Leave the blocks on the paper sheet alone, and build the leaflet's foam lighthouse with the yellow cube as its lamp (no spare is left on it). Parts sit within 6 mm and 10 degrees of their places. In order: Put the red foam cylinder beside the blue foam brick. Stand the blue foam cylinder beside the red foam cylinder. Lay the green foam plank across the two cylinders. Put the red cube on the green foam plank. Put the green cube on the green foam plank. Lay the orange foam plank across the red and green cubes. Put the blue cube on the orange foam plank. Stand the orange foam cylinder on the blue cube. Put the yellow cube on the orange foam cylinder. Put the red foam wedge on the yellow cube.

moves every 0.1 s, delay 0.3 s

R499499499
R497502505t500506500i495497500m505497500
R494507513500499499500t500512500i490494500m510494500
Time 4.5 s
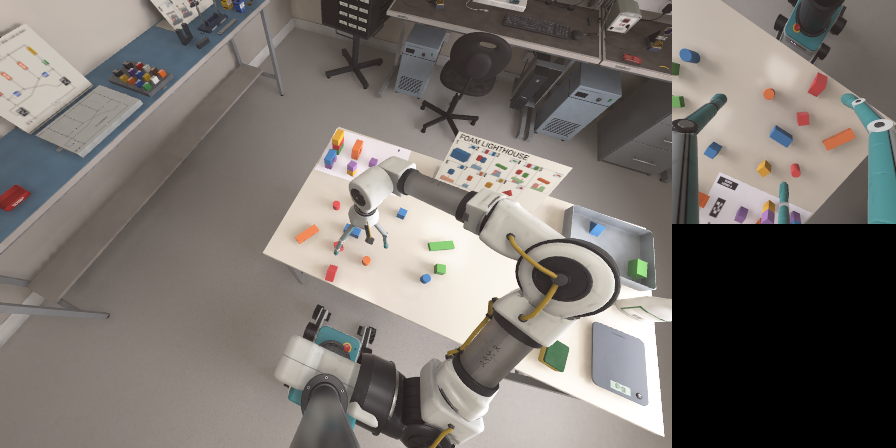C565 R515690328500600500407500538175t500404700i583548700m417548700e576585271

R490515525500498499500t500512500i490494500m510494500
R486522537t500511500i491495500m509495500
R483528547500497500500t500511500i490495500m510495500
R482531554501497500500t500511500i490495500m509495500
R480533558501496500500t500511500i491495500m509495500
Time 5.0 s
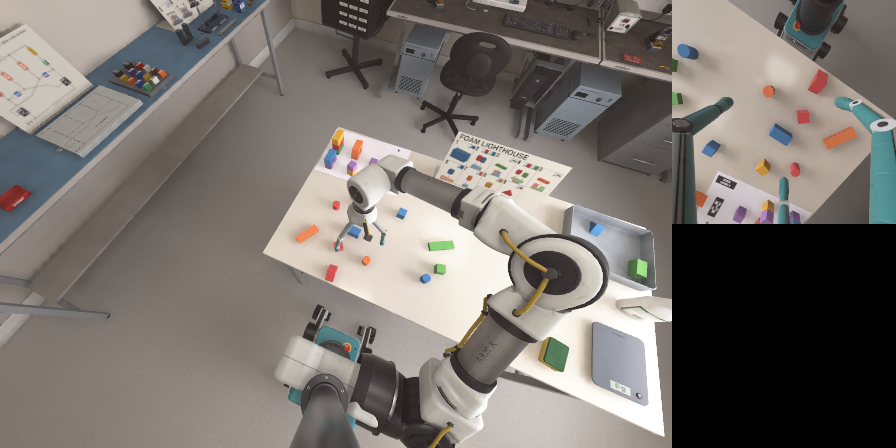C565 R514692332500600500407500537157t500415700i574542700m426542700e574587274

R479534559501496500500t500511500i491494500m509494500
R479535559501496500500t500511500i491494500m509494500
R479535559501496500500t500511500i490494500m510494500e474560540
R479536559t500511500i490495500m510495500e475572540
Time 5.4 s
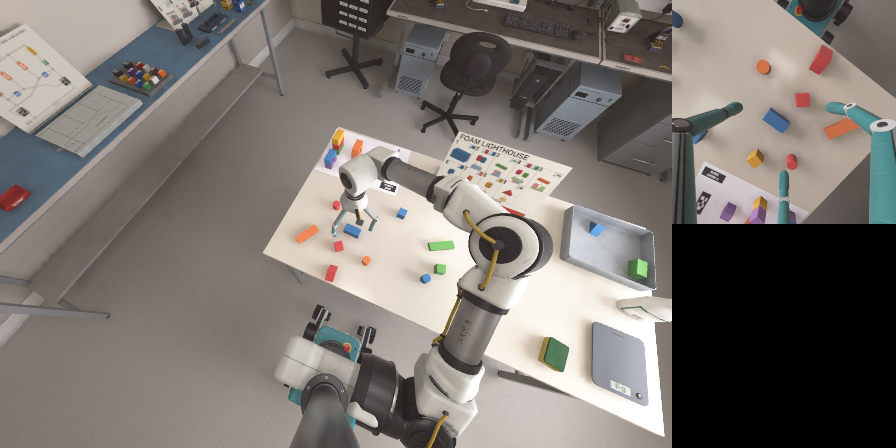C565 R508703350500600499406500533127t500431700i561535700m439535700e563600291

R480538558502497500500t500511500i490494500m510495500e473580538
R482539554502497500500t500504500i491495500m510495500e467578531
R484539548501497500500t500504500m506497500e461573522
R487535537i499499500m501499500e461560515
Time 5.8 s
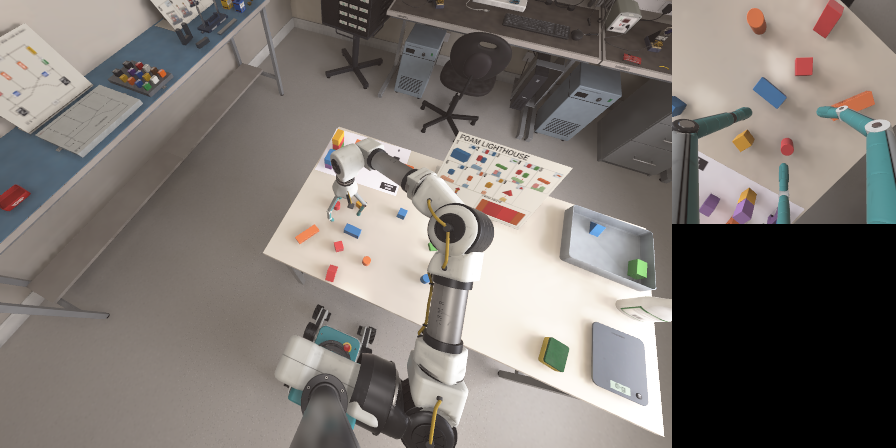C565 R503713367500600499404500530102t500444700i550529700m450529700e557615301

R490530525501498500500t500501500i498499500m501499500e469548509
R494521515t500504499i494496499m506496499e480532504
Rt500502500i499499500m501499500e489519502
Rt500505499i495497499m505497499
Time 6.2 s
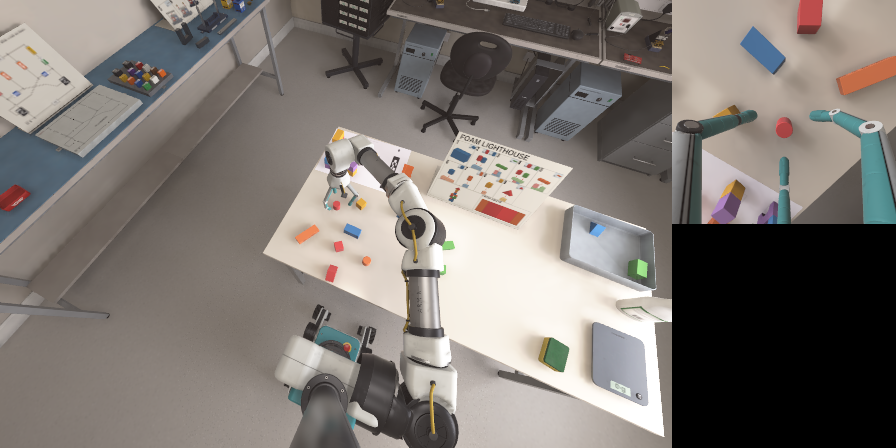C565 R498726383500600499404500527084t500451700i542524700m458524700e545638309

R499501500t500500501i503502500m498501500
R499500499t500499500m498501500
hold
hold
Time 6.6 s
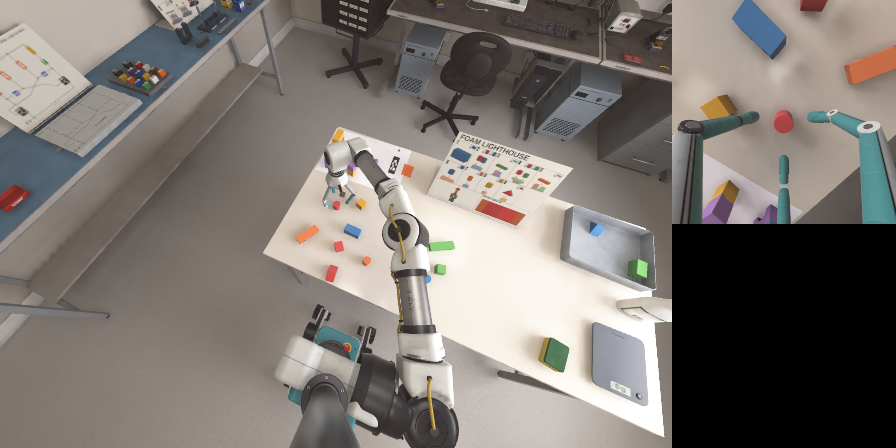C565 R497731387500600499403500525077t500454699i539522699m461522699e541645310

hold
R499498498
hold
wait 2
R500500498t500501500i499500500m501500500
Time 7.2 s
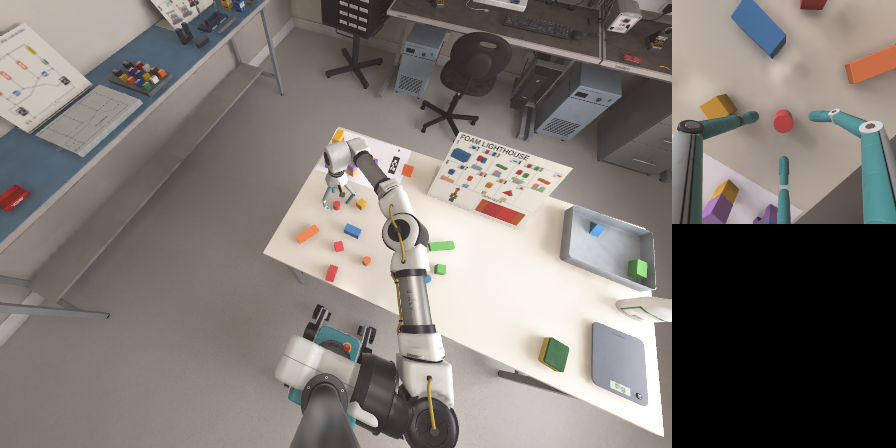C565 R497731387500600500403500525081t500453699i541523699m460523699e541646310

R500508497t500506500i495497500m505497500
R501517497t500512500i490494500m510494500
R501524497t500512500i490494500m510494500
R500524498t500512500i490494500m510494500
R500519499t500512500i490494500m510494500
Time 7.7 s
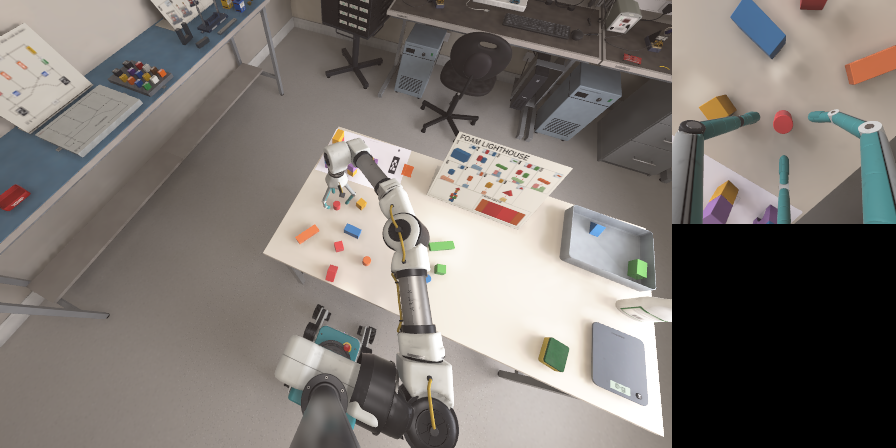C565 R497732387500600500403500525074t500457699i538522699m462522699e541645310

R499513498t500512500i490494500m510494500
R499507499t500511500i490494500m510494500
Rt500505500i496498500m504498500
Rt500501500i500501500m501500500
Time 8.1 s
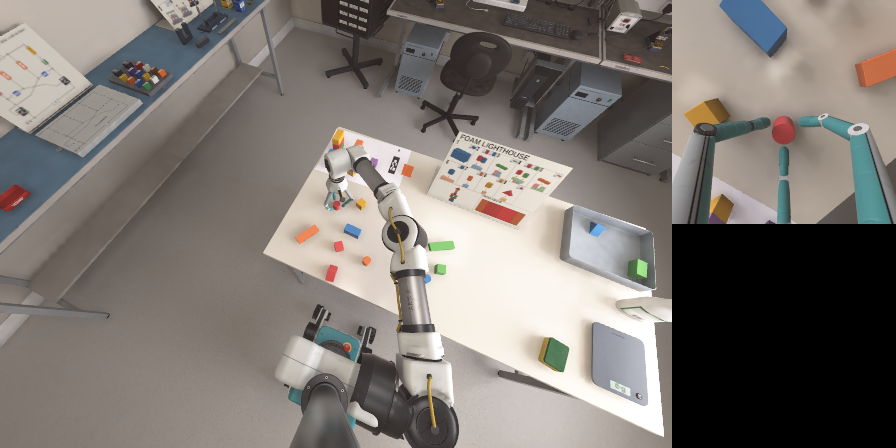C565 R497740387500600500403500525043t500473699i525514699m476514699e541650310

Rt500504498i495497498m505497498
hold
Rt500504499i494496499
R500494499m505497499
R500486498500499500500i495497499
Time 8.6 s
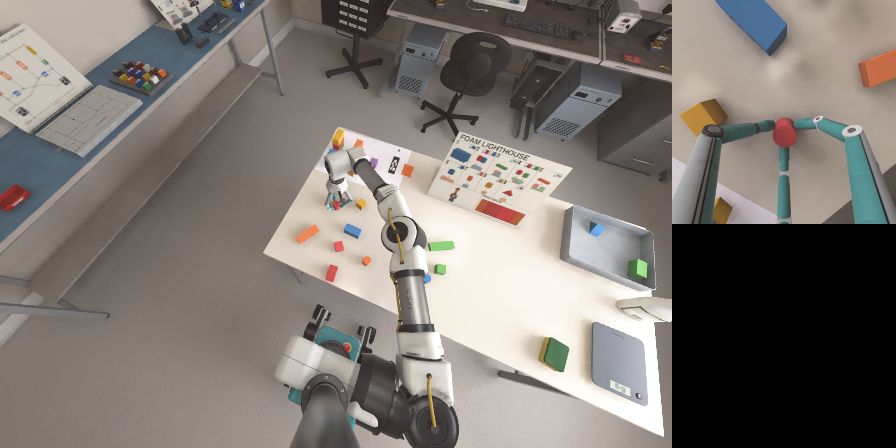C565 R497741387500600500403500525031t500479699i520512699m481511699e541651310

R502477493500497500500
R506469484500492500500
R512467472500488499500
R518468461500485500500
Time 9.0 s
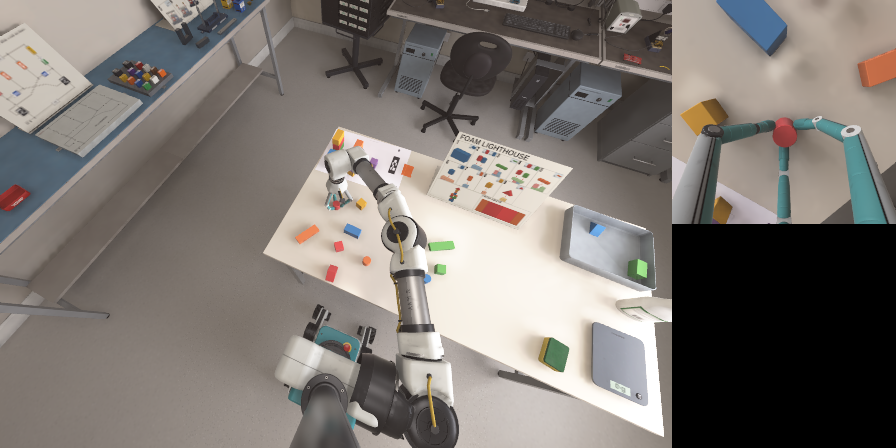C565 R497740387500600500403500525030t500480699i519511700m481511699e541650310

R521473452500483500500
R523477447500483500500
R523484447499483500500
R521492450499484500500
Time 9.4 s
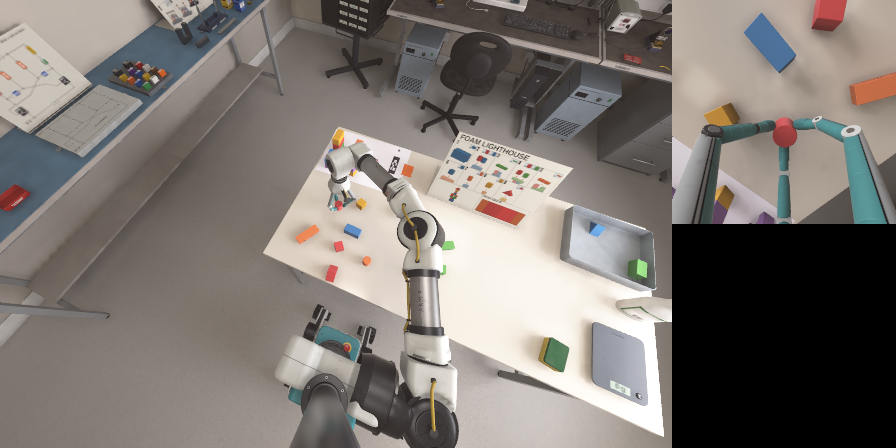C565 R500731380500600500401500515030t500480699i519511699m481511699e552639308

R517501460499487500500
R511510473499490500500
R505512485499494500500
R501510493
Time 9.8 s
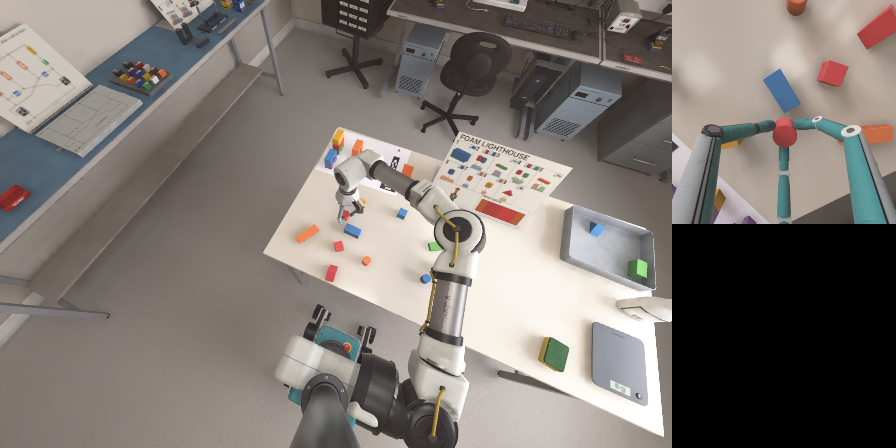C565 R507725364500600501400500496030t500480699i519511699m481511699e568628303

hold
hold
hold
hold
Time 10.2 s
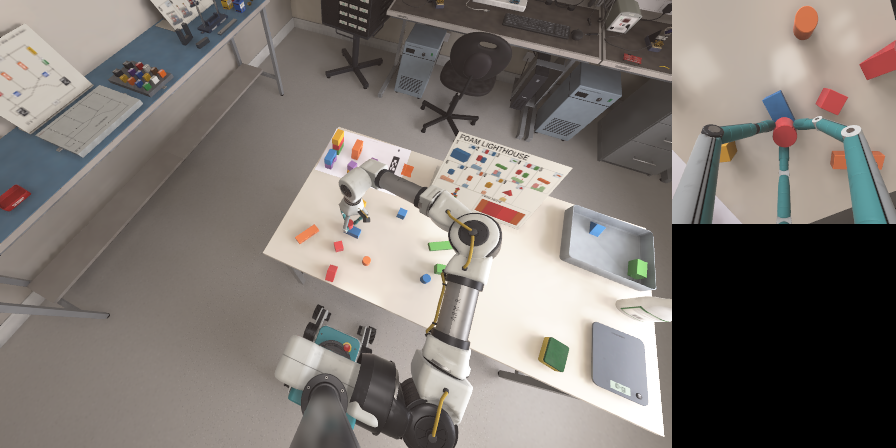C565 R510728357500600501401500487030t500480699i519511699m481511699e574628301

hold
hold
R498499500
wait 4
R499501499
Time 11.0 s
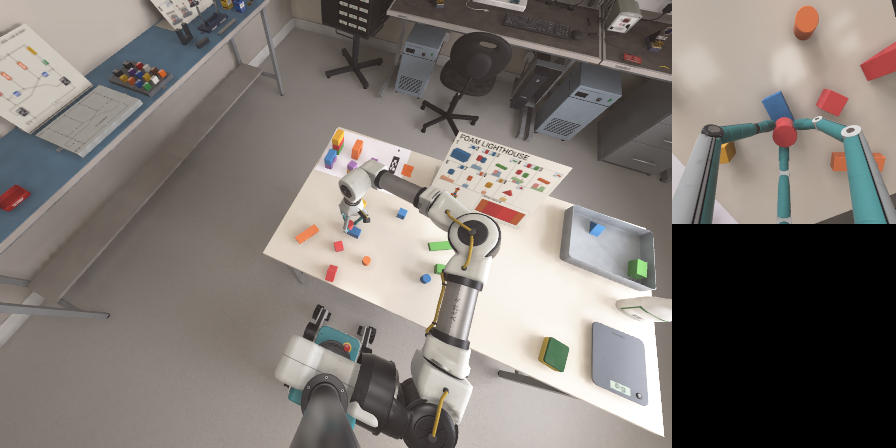C565 R510729357500600500401500487030t500480699i519511699m481511699e574628301

R499503500
R499505500
R499506500
R499507500
R499507499
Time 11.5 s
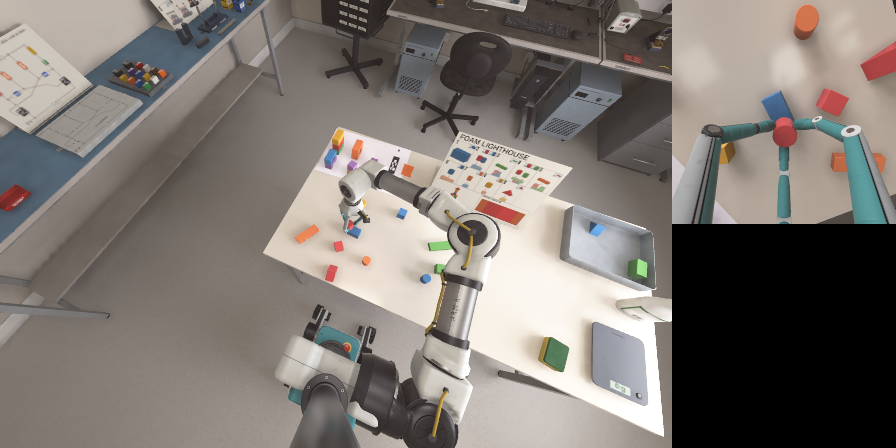C565 R510730357500600500401500487030t500480699i519511699m481511699e574628301

R498505499
hold
hold
hold
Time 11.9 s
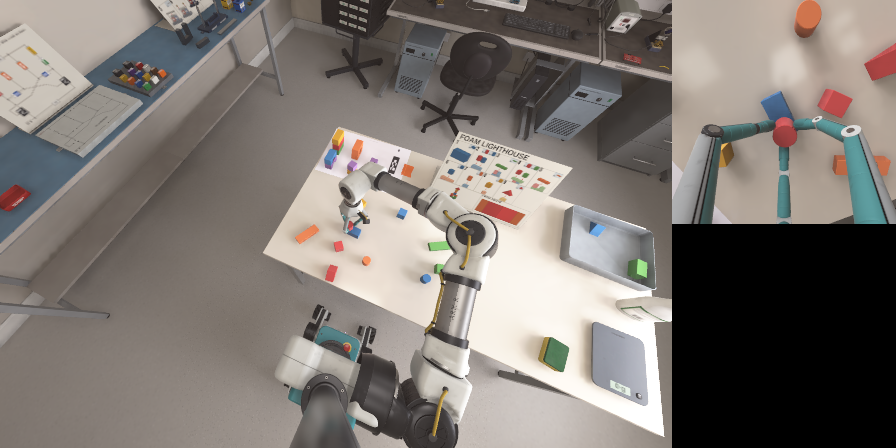C565 R510732357500600500401500487030t500480699i519511699m481511699e573630301

Rt500502500i497498499m503498499
R499499500t500501500i499500500m501500500
Rt500499500i501501500m499501500
Rt500499500i501501500m499501500
Rt500498500i502501500m498501500
Rt500497500i502501500m497501500
Rt500492500i506504500m494504500
Rt500491500i507504500m493504500
R499498499t500499500i501500500m499501500
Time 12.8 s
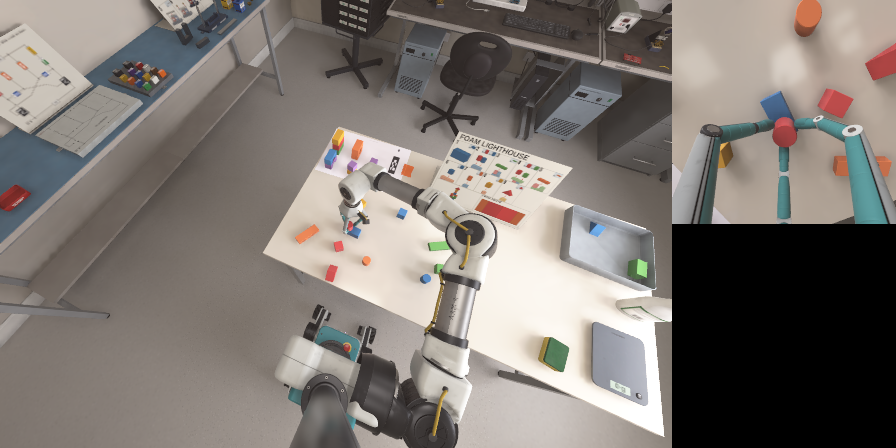C565 R510732357500600500401500487034t500477700i521512700m479512700e573630301

R499490499t500497500i502501500m497502500
R500479499500499500500t500492500i506504500m493504500
R504465496500494500500t500485500i512507500m488507500
R511457491500489500500t500486500i513508500m488507500
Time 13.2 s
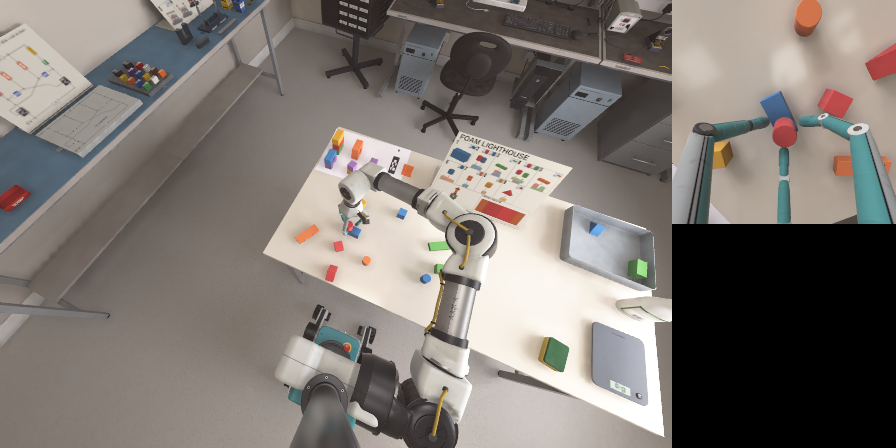C565 R510732357500600500401500487046t500471700i526515700m474515700e573630301

R525458481500483499500
R538465471500479500500
R549477463500477499500
R554487460499477500500e553491463
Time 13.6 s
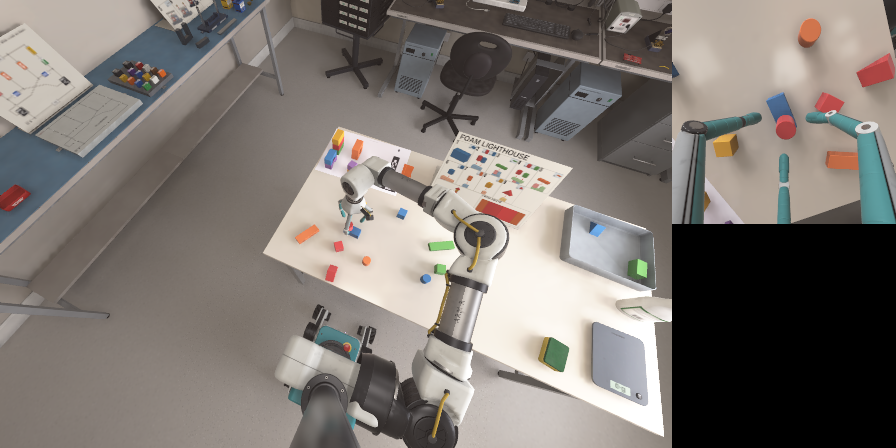C565 R512722356500600500402500480076t500455700i538522700m462522700e576626299

R556495458499476500500
R556501458499476500500
R556505458499476499500
R556508458499477499500
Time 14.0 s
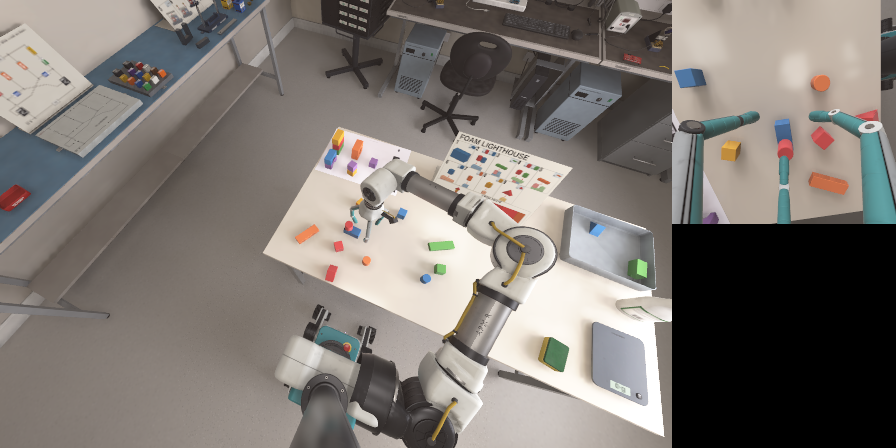C565 R528715345500600501410500457080t500454700i541524700m460523700e590620289

R556510458499477499500
R556511458499476499500
R556512458499476500500e542516445
R555513458499476500500e539516442
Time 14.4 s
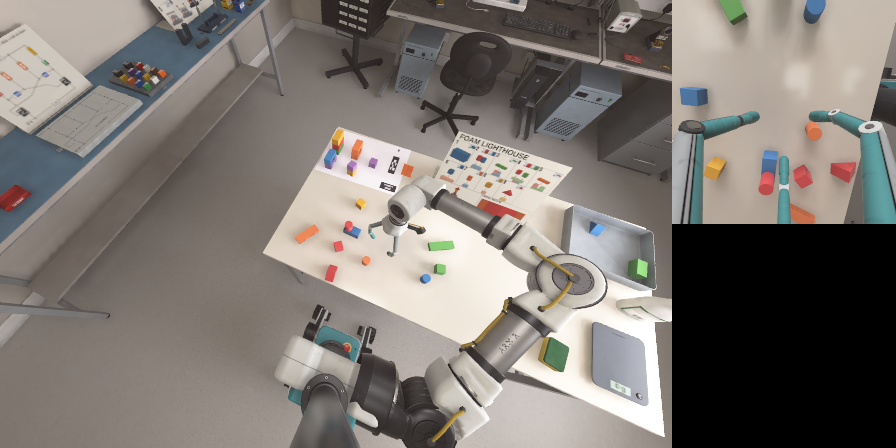C565 R546716332500600501424500434080t500454700i541524700m460523700e607621275

R555515459500476500500
R554516459500477499500
R551518462500478499500
R546519465499480499500
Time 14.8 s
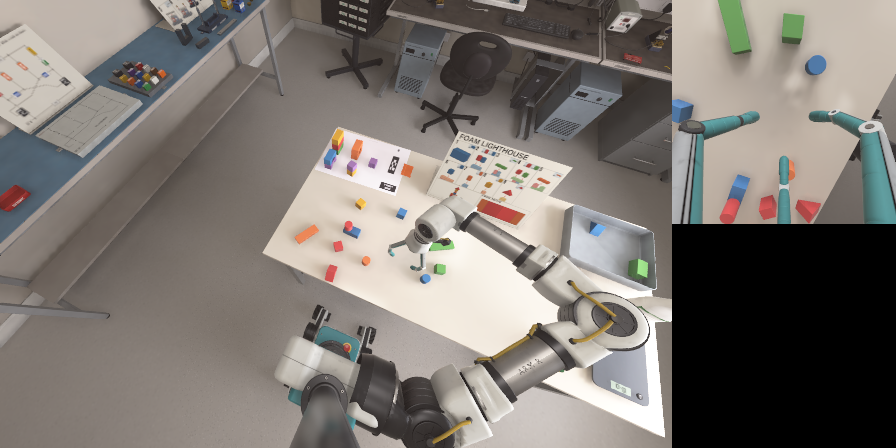C565 R564721318499600500444500417080t500454700i541524700m460523700e621625257

R535519473499483499500
R524518481499487499500
R513513489500492499500
hold
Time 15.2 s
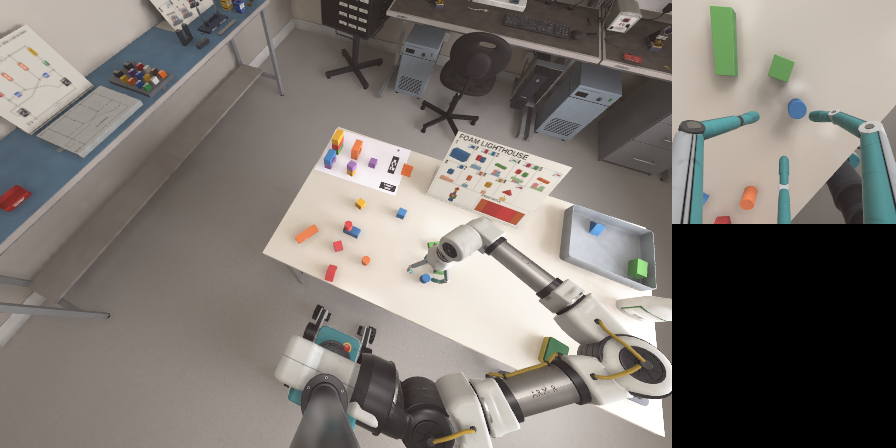C565 R580727307499600500466500406080t500454700i541524700m460523700e630633239

hold
hold
hold
R498508499t500505500i496497500m504497500e500501500
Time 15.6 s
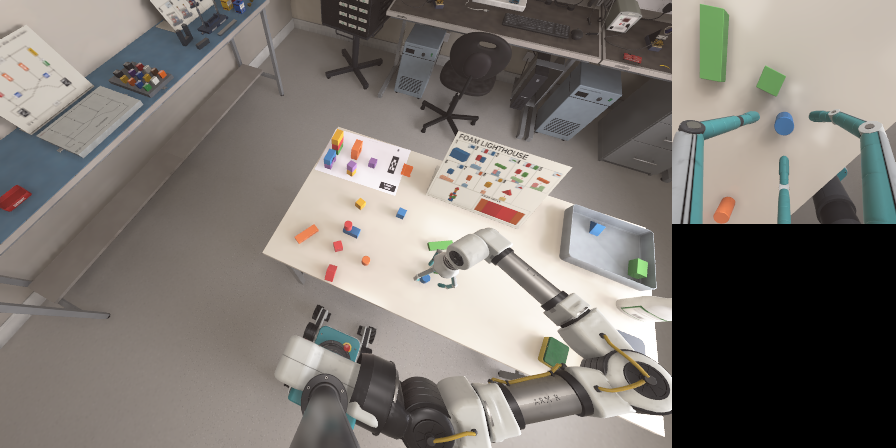C565 R585731304500600500475500403080t500454700i541524700m460523700e632637232

R497517499t500511500i491495500m509495500e500503505
R497524499t500512500i490494500m510494500
R497524500t500512500i489494500m511494500
R498519499t500512500i489494500m511494500
R499513500t500512500i489494500m511494500
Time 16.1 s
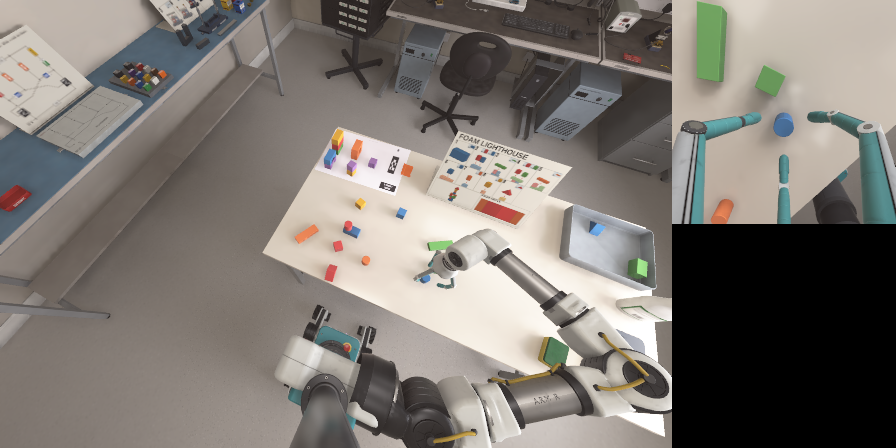C565 R585733303500600500475500403071t500459700i537521700m464521700e632637233

R499507499t500511500i489494500m510494500
Rt500504499i495497499m505497499
Rt500501500i499499500m501499500
Rt500504498i495497498m505497498
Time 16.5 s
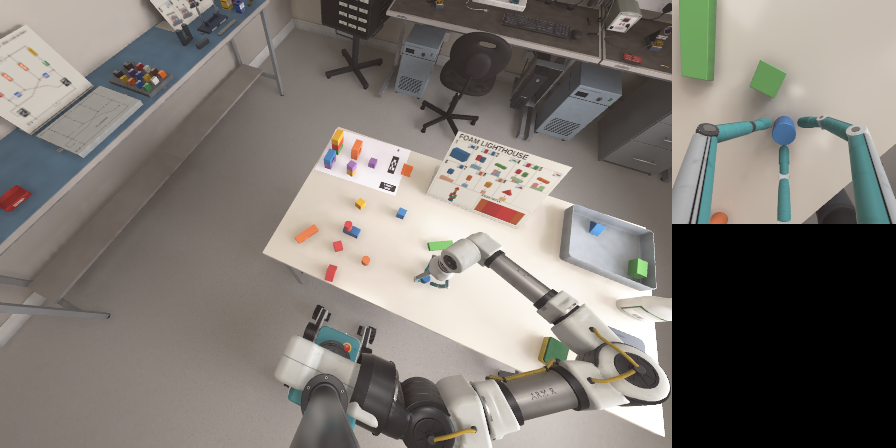C565 R584740303500600500475500403039t500475700i523514700m477513700e632639235

Rt500506499m506497499
hold
R498494500500499500500
R497484501t500504499i494497499m506497498
R490475507500498500500m506496498
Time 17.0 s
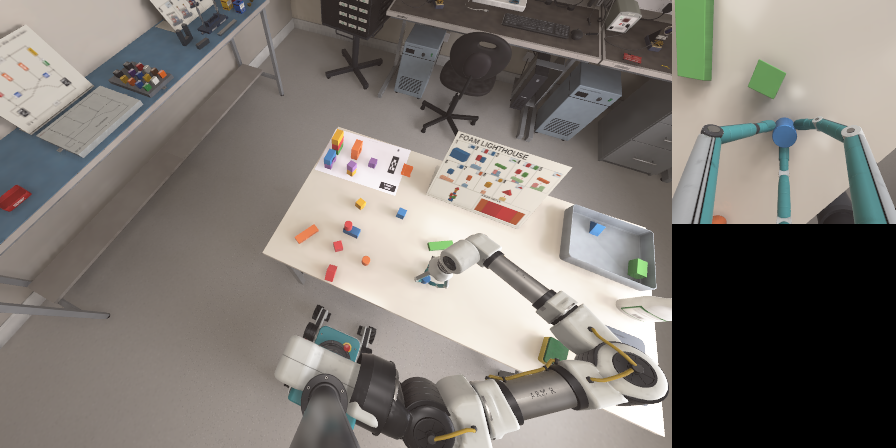C565 R584741303500600500475500403030t500480699i519511699m481511699e632639235

R477470516500497500500
R463471526500496500500e487482536
R452473534500495500500e480480550
R446476539500494500500e474482558
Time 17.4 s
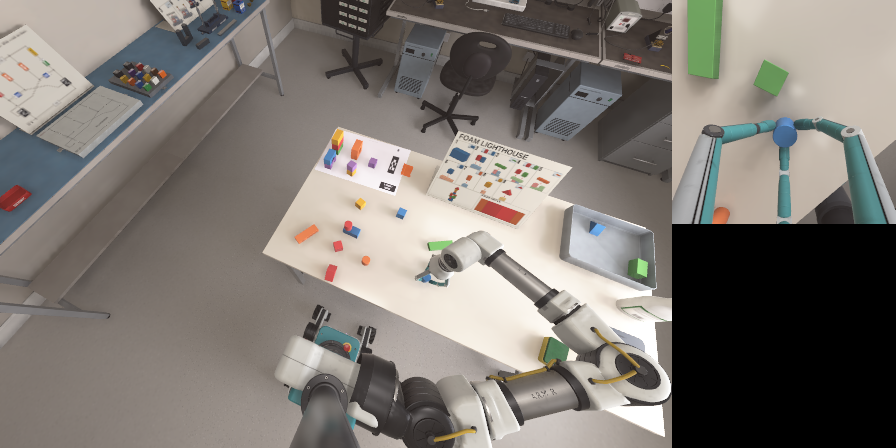C565 R583737304500600500476500403030t500480699i519511700m482511700e632638235

R443479540500494500500e470484559
R442481542500494500500
R441483542500494500500
R441484542500494500500
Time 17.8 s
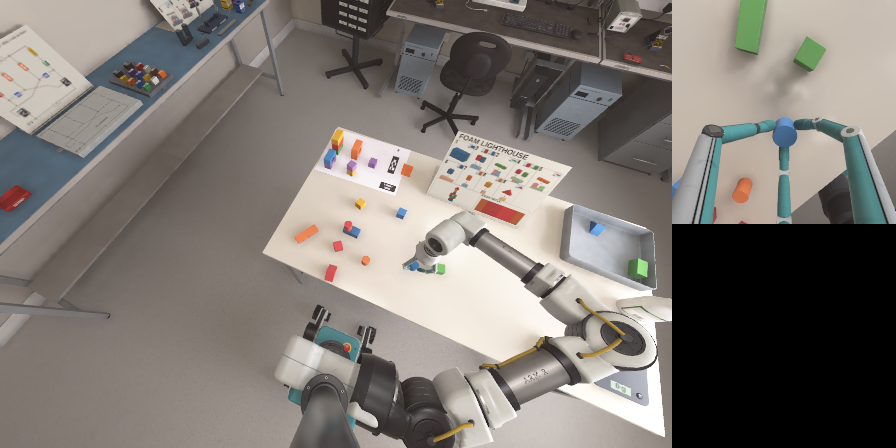C565 R569728315500600500482500402030t500480699i519511700m481511700e626632249

R441485542501493501500
R441486542501493501500e457495549
R440487542501494501500
R440489542501494500500
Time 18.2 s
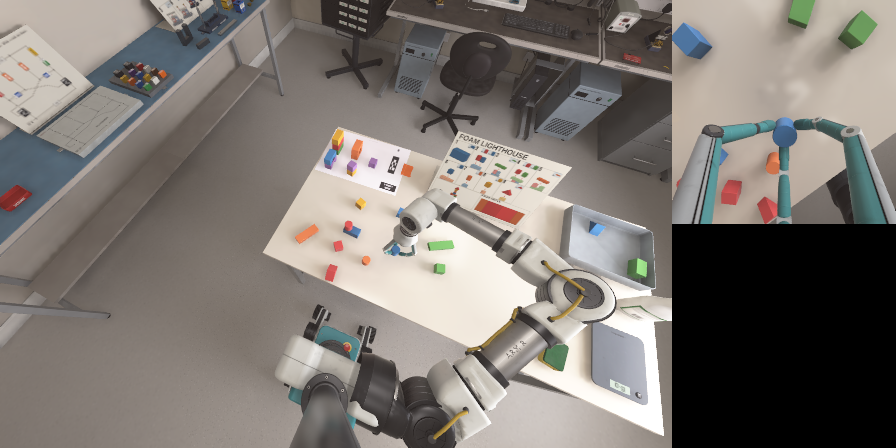C565 R551724329501600499488499401030t500480699i519511700m481511700e615628269

R440492542501494500500
R446500538501494500500
R456513531501495500500
R469523521
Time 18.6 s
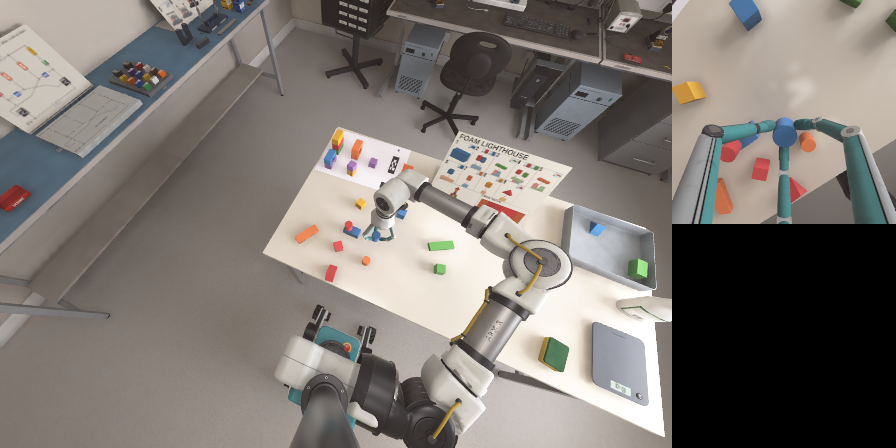C565 R533719342500600500495500400030t500480699i519511700m481511700e600626284

R483528511501498500500
R492524504
hold
hold
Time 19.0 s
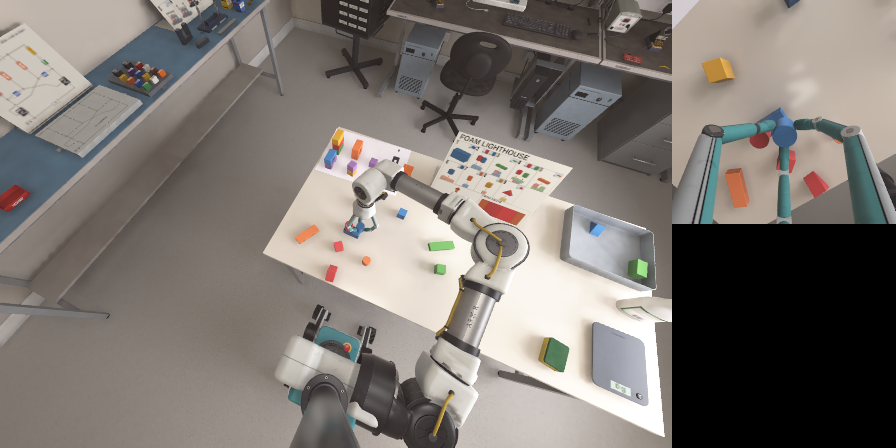C565 R520724352500600500500500400030t500480699i519511700m481511700e586630295

hold
hold
R499500499
R498502500
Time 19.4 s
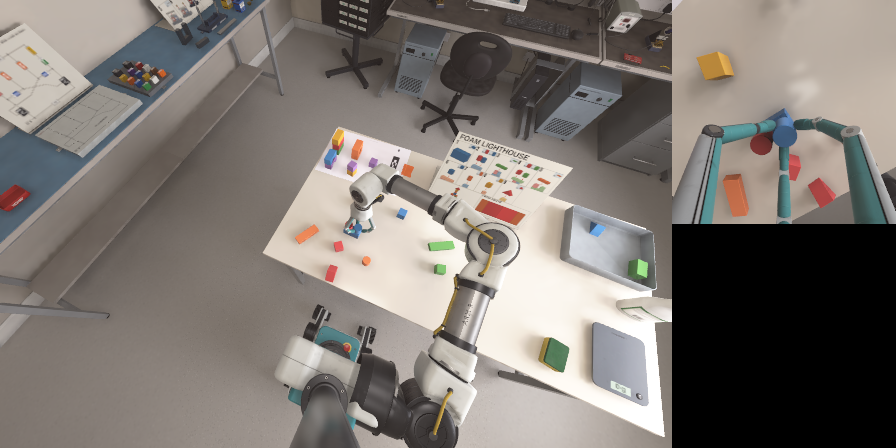C565 R519729352500600500501500400030t500480699i519511700m481511700e585633297

R497504500
R497505501
R496506501
R497506501
R497507500
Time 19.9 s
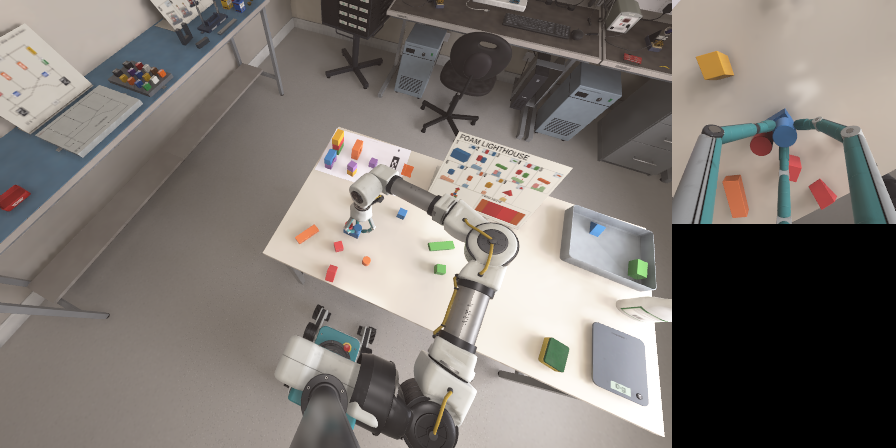C565 R518730353500600500501500400030t500480699i519511700m481511700e584634297

R498505500
Ri494496498m506497498
hold
R499500499
